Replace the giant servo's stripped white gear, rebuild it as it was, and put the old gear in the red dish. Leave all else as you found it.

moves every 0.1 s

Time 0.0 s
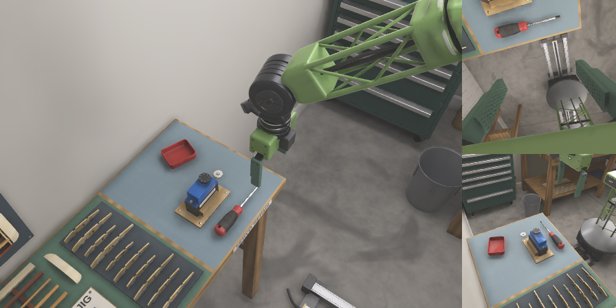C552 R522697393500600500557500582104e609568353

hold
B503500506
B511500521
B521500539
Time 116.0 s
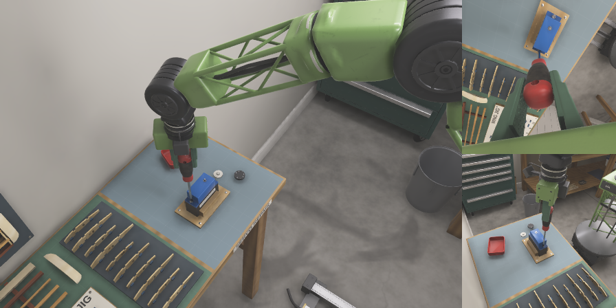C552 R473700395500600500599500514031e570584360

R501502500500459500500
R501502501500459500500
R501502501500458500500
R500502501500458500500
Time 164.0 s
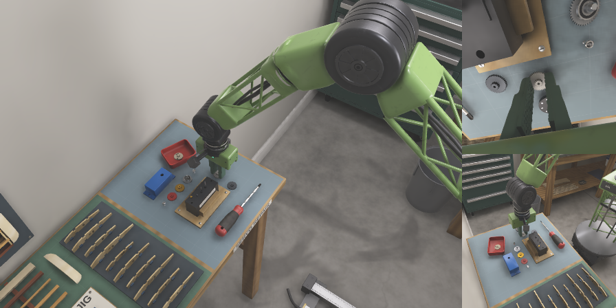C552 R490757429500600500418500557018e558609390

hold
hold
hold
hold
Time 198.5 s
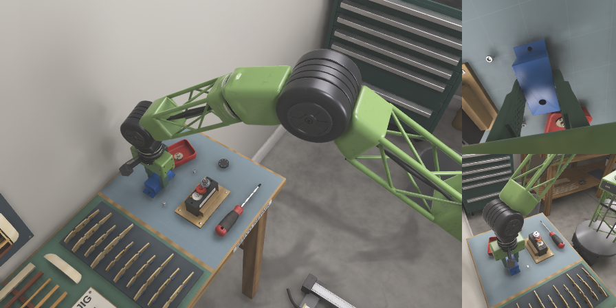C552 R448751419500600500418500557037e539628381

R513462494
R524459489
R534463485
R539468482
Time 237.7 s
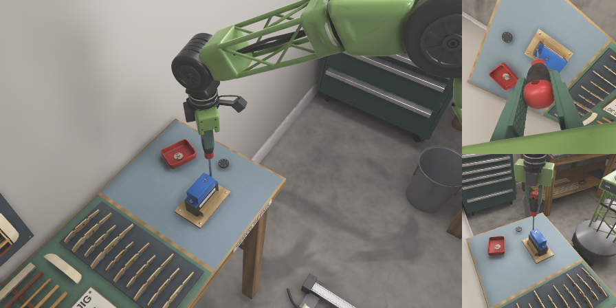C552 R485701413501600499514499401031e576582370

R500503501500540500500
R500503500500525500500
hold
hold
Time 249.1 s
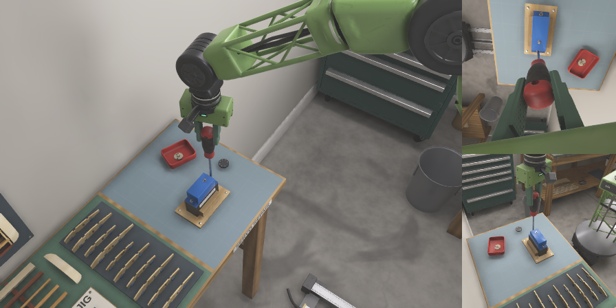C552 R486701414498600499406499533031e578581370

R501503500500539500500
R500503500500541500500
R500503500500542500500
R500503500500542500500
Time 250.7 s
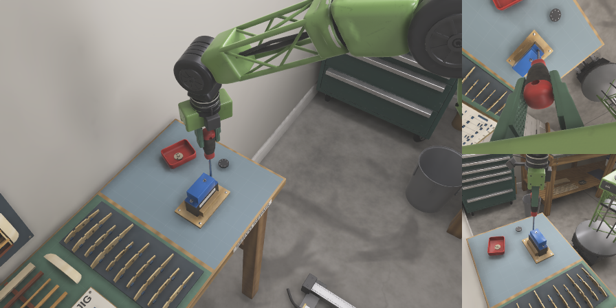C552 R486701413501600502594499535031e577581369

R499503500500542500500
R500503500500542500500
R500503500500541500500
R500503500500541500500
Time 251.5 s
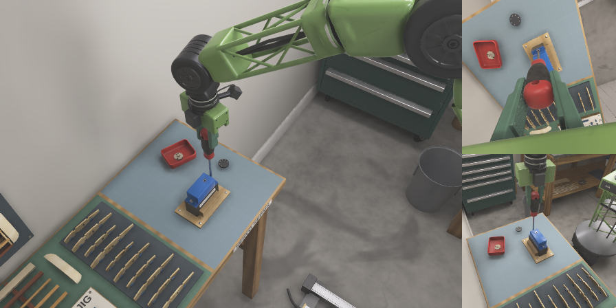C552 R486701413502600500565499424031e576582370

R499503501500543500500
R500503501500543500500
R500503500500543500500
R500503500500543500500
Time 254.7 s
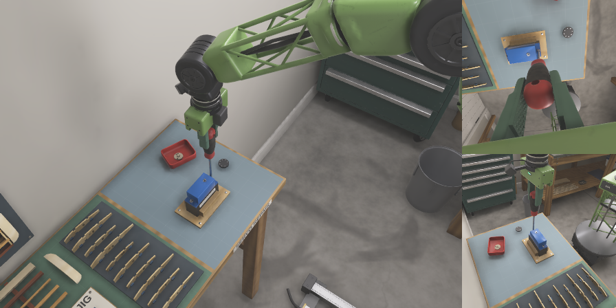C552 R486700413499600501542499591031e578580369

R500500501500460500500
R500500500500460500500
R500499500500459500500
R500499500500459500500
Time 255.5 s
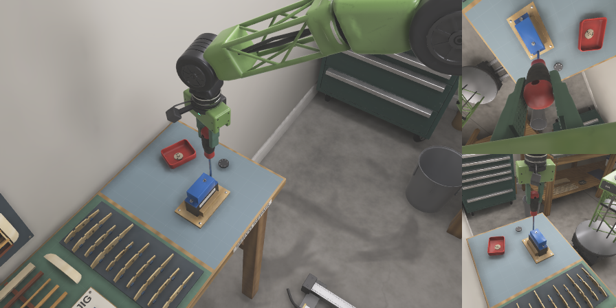C552 R486700414498600500434499575031e578581370

R500500501500459500500
R499500500500459500500
R499500500500463500500
R500502500500477501500
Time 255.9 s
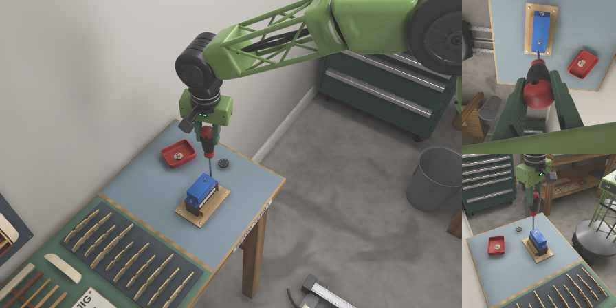C552 R486701414499600499403499525031e577581370

R500504500500494501500
R500503500500516500500
R500503500500533500500
R500503500500540500500
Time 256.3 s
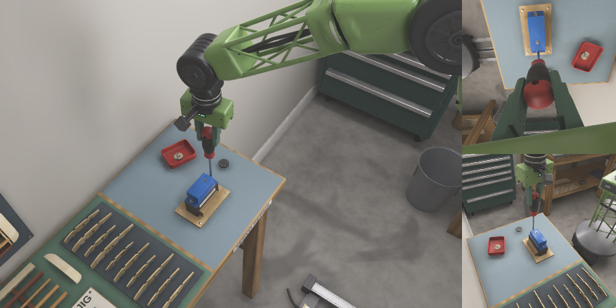C552 R486701414498600499412498548031e578581370

R500503500500541500500
R500503500500541500500
R501503500500541500500
R500503500500541500500
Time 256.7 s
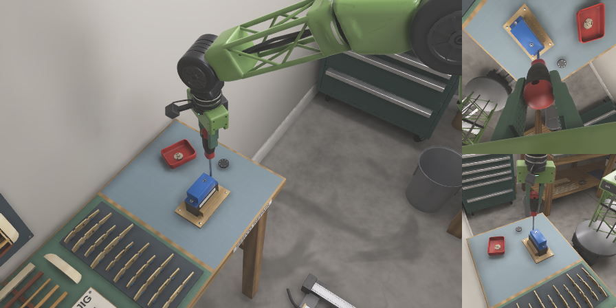C552 R486701414498600500455499590031e578581370

R500503499500542500500
R500503499500542500500
R500503499500541500500
R500503500500541500500
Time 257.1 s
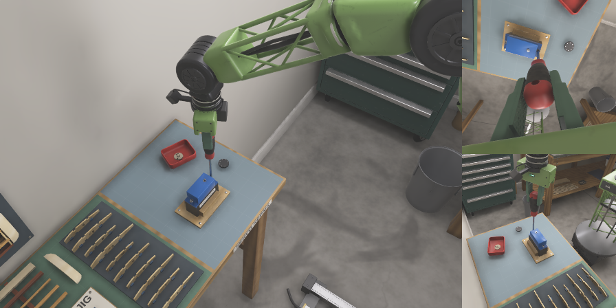C552 R486701413499600502515499599031e578581369

R500503500500542500500
R500503500500542500500
R500503500500541500500
R500503500500541500500
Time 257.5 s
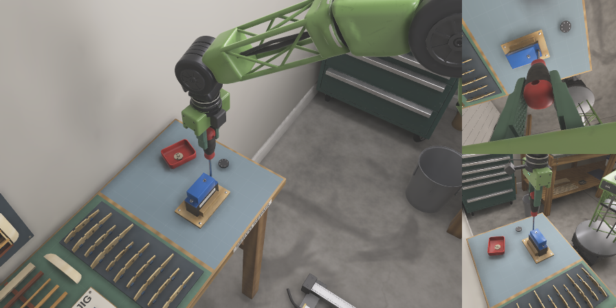C552 R486701413500600502569499572031e577581369

R500503500500542500500
R499503500500542500500
R499503500500541500500
R499503500500541500500
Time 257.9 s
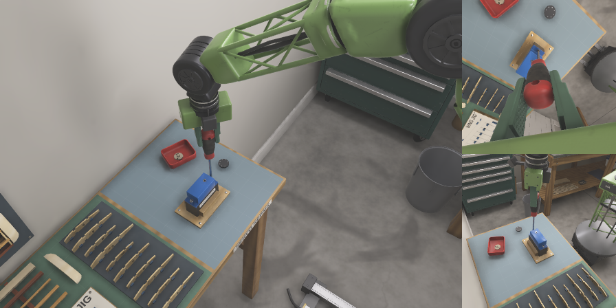C552 R486701413501600501598499519031e577581369

R500503500500542500500
R500503500500542500500
R500503500500541500500
R500503500500541500500
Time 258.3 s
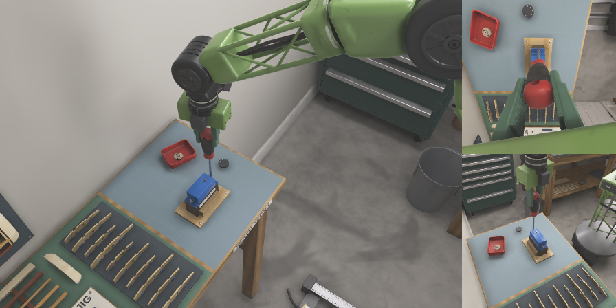C552 R486701413502600501591499459031e576582369

R500503501500542500500
R500503501500542500500
R499503501500541500500
R499503500500542500500
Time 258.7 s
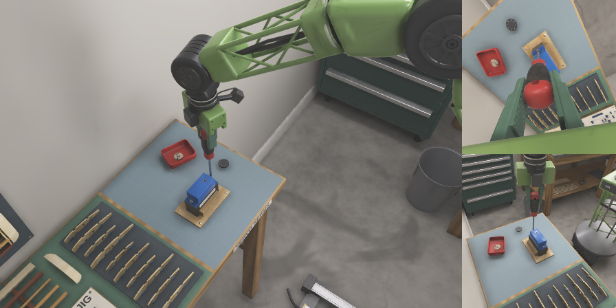C552 R485701413502600499558499418031e576582370

R500503500500543500500
R500503501500543500500
R500503501500543500500
R500503501500540500500
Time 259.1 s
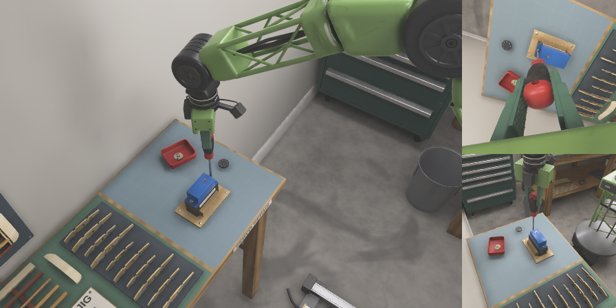C552 R485701413501600498490499400031e576582370

R500503500500526500500
hold
hold
hold
R500500500
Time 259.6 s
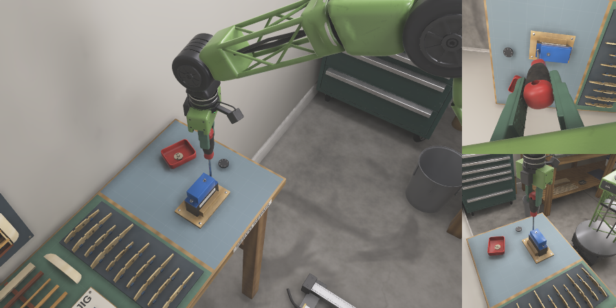C552 R485701413501600498476499403031e576582370

R500498500500498500500
R500498500500483500500
R500499500500467500500
R500500499500459500500
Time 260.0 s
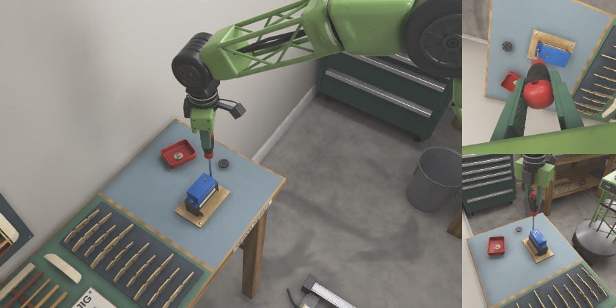C552 R485701413501600499501499400031e576582370

R500500499500458500500
R500499499500458500500
R500500500500459500500
R501500500500460500500
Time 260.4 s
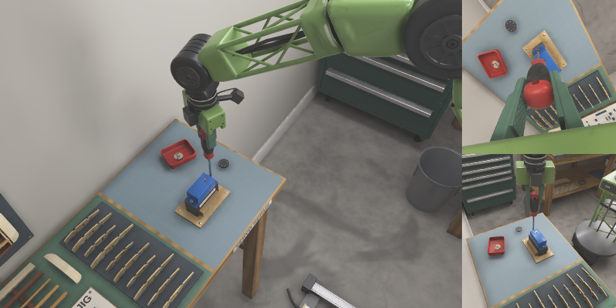C552 R485701413502600500560499420031e576582370

R501500500500460500500
R501499500500459500500
R501500500500459500500
R501500500500460500500
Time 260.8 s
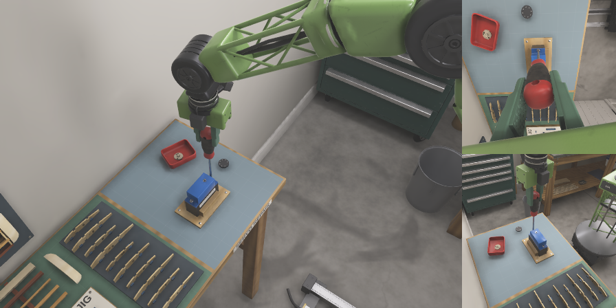C552 R486701413502600501595499470031e576581369

R500500500500460500500
R501499500500460500500
R501500500500460500500
R501500500500460500500
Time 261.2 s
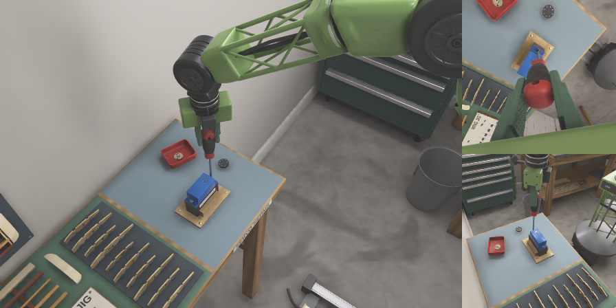C552 R486701413501600501596499529031e577581369

R500500501500459500500
R500499501500459500500
R500499501500460500500
R500500500500460500500
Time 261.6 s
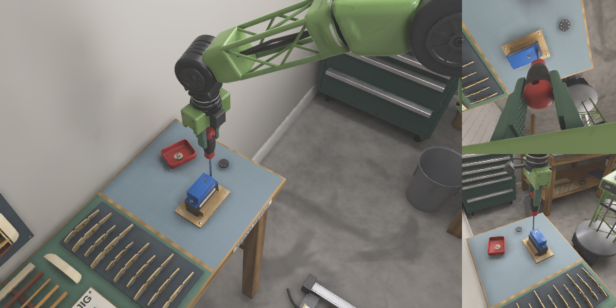C552 R486701413500600502561499579031e578581369

R500500500500460500500
R500500501500460500500
R500500501500460500500
R500500500500459500500
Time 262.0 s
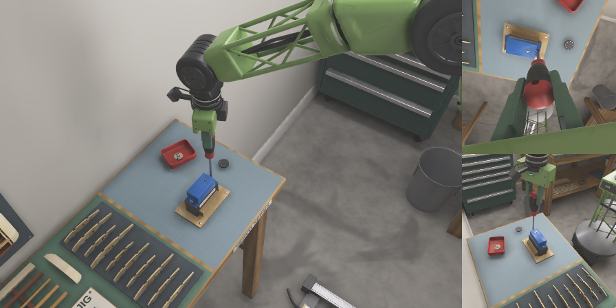C552 R486701414499600501505499600031e578580369

R500500500500459500500
R500499500500460500500
R500500500500460500500
R499500500500460500500
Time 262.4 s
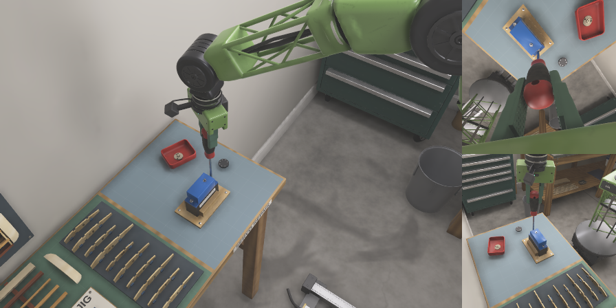C552 R486701413498600500446499584031e578580370

R499500501500460500500
R500500501500459500500
R500499500500459500500
R499500500500463500500
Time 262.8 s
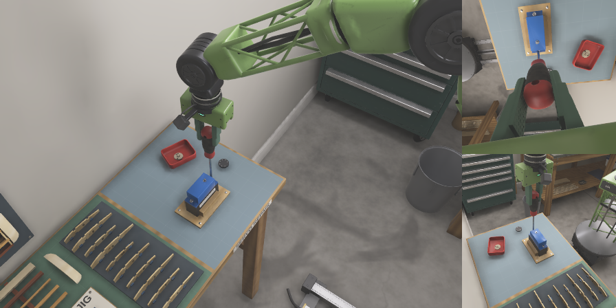C552 R486701414499600499407499538031e578581370

R499502500500477500500
R500504500500494501500
R501503500500516501500
R500503500500533500500
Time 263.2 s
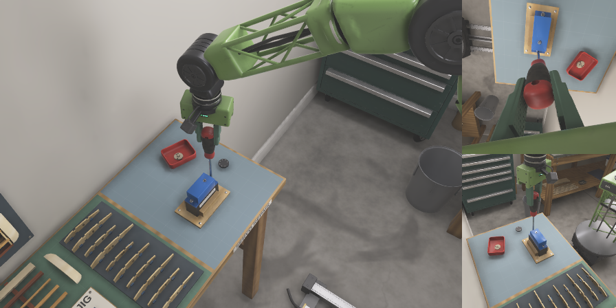C552 R486701414498600499404498528031e578581370

R500503500500540499500
R500503500500541500500
R501502500500541500500
R500503500500541500500
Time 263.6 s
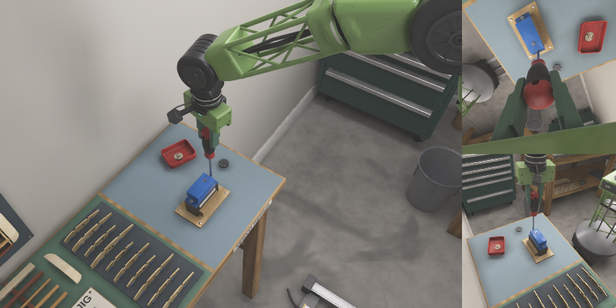C552 R486701414498600500436499577031e578581370

R500503499500542500500
R500503499500542500500
R500503499500541500500
R500503500500541500500
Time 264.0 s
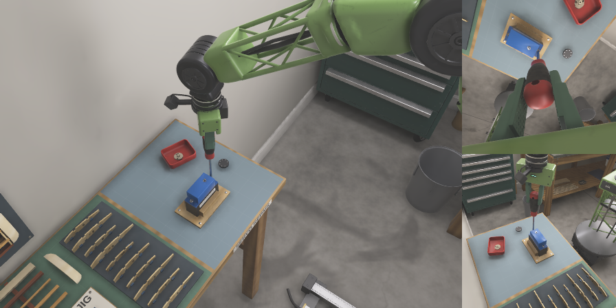C552 R486701413499600501492499600031e578581369

R500502500500542500500
R500502500500542500500
R500502499500541500500
R500502499500541500500
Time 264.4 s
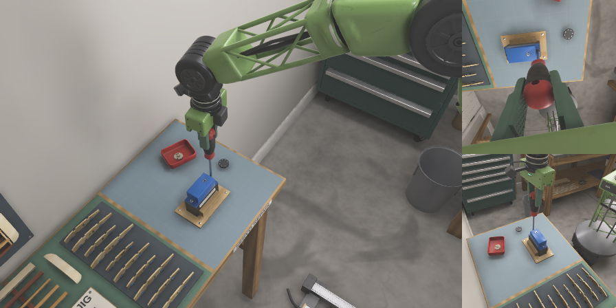C552 R486701413500600502551499586031e577581369

R500503500500542500500
R500503500500542500500
R500502500500542500500
R499502500500542500500
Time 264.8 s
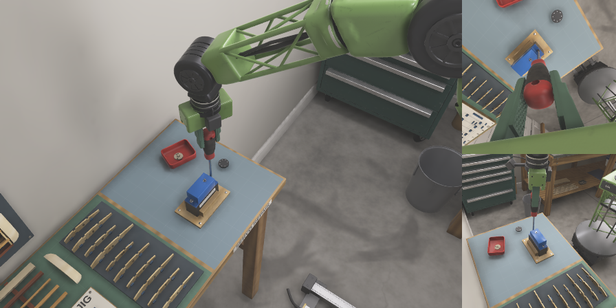C552 R486701413501600502591499541031e577581369

R499502500500541500500
R500503500500541500500
R500503500500542500500
R500503501500542500500
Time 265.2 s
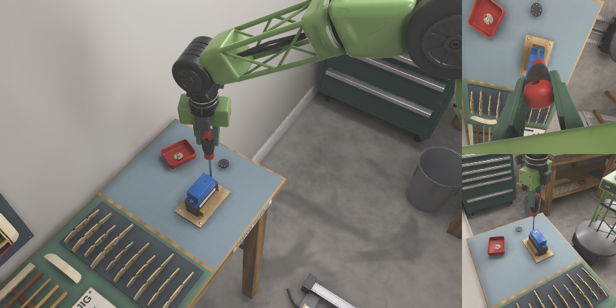C552 R486701413501600501599499489031e576582369

R499502501500541500500
R500503500500541500500
R500503500500542500500
R500503501500542500500
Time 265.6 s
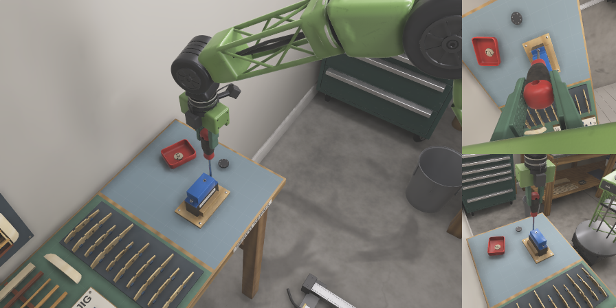C552 R486701413502600500569499428031e576582370

R500503501500542500500
R500503501500543500500
R500503500500543500500
R499502501500542500500
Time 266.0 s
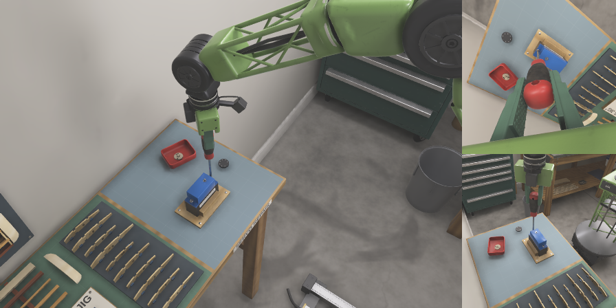C552 R485701413501600499514498401031e576582370

R500502500500540500500
R500502500500527500500
hold
hold
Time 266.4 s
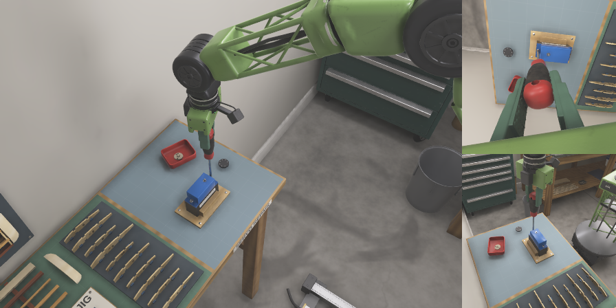C552 R485701413501600498476499403031e576582370

hold
R500500500
R500499500500498500500
R500498500500483500500
R500498500500467500500
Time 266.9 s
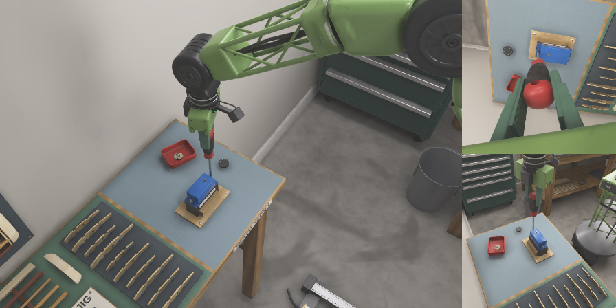C552 R485701413501600498486499401031e576582370

R500499499500459500500
R500500499500458500500
R500500500500458500500
R500500500500459500500
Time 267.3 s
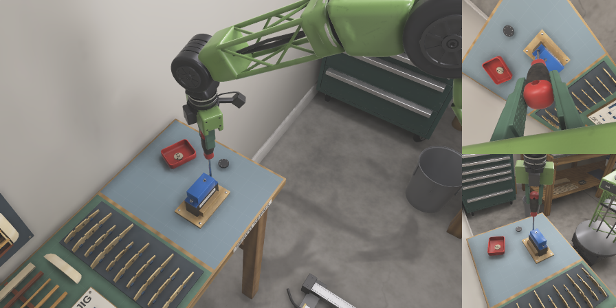C552 R485701413502600499540499408031e576582370

R501500499500460500500
R501500499500460500500
R501500500500459500500
R501500501500459500500
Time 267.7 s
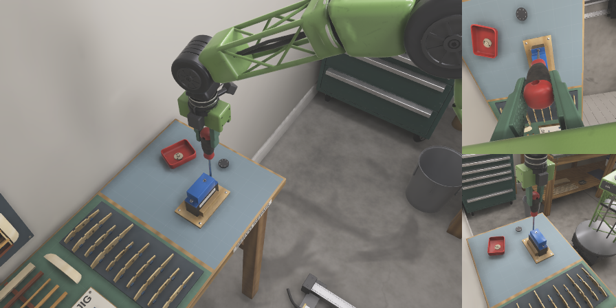C552 R486701413502600500589499455031e576582369

R501499500500460500500
R501499500500460500500
R500500500500460500500
R500500501500460500500
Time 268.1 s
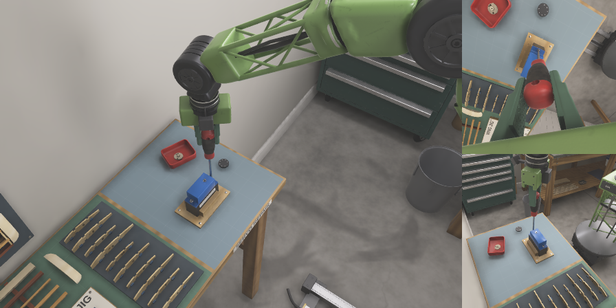C552 R486701413501600501599499515031e577581369

R500500500500460500500
R501499500500459500500
R501500500500459500500
R500500501500460500500
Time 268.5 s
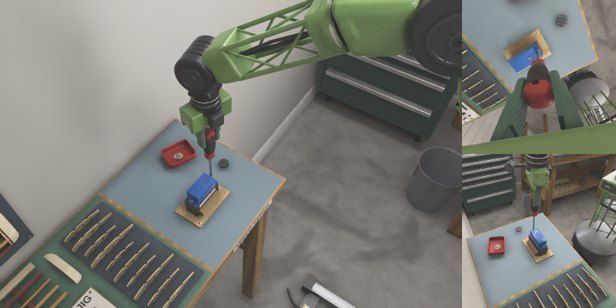C552 R486701413500600501572499569031e577581369

R500500501500460500500
R500500501500460500500
R500499500500460500500
R500499500500460500500
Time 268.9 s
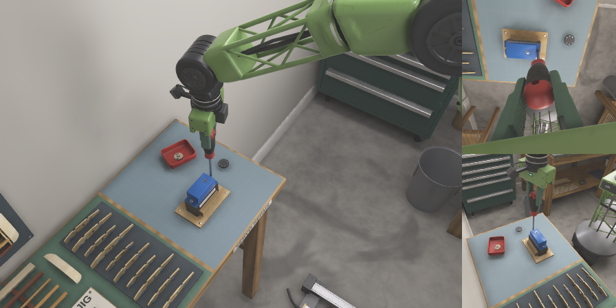C552 R486701413499600501527499596031e578580369

R500500501500459500500
R500500501500459500500
R500500500500460500500
R500500500500460500500
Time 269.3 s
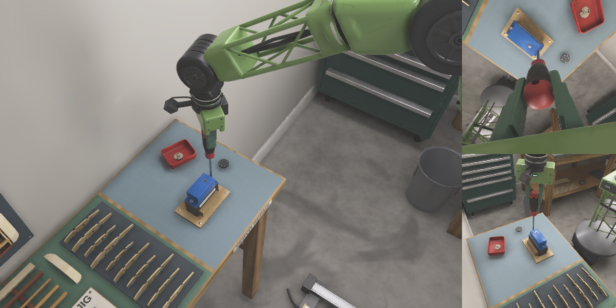C552 R486701414498600500460499592031e578581370

R499500500500460500500
R499500500500460500500
R500499500500459500500
R500500500500459500500
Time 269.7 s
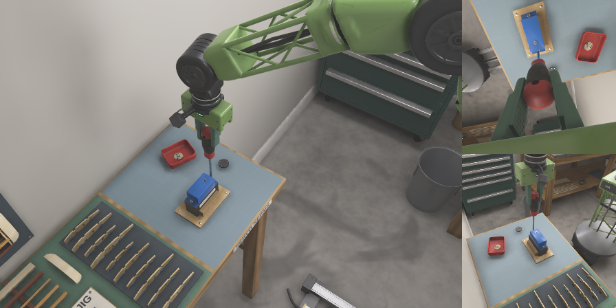C552 R486701414499600499414499552031e578581370

R499501500500463501500
R499502500500477500500
R500503500500494500500
R500503500500515500500
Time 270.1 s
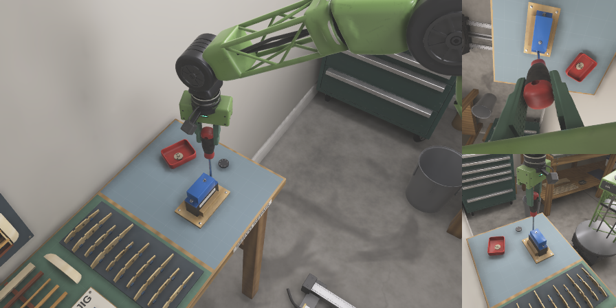C552 R486701414499600499402499519031e577581370

R501503500500532500500
R500503500500539500500
R501503500500540500500
R500503500500541500500
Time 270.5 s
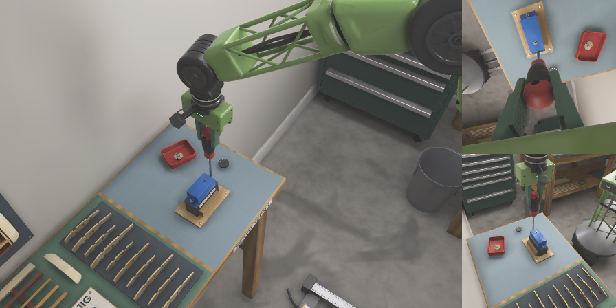C552 R486701414498600500424499565031e578581370

R500503500500541500500
R500503500500541500500
R501503500500541500500
R500503499500541500500
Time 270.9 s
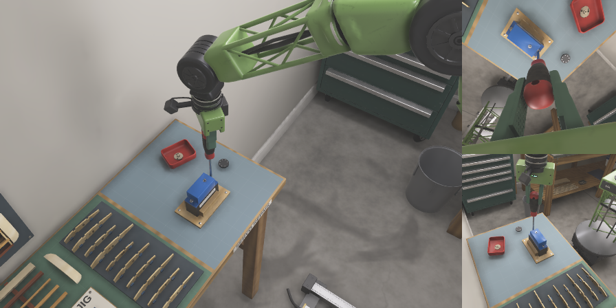C552 R486701414498600500468499595031e578581370

R500503499500540500500
R500503499500540500500
R500503500500541500500
R500503500500541500500
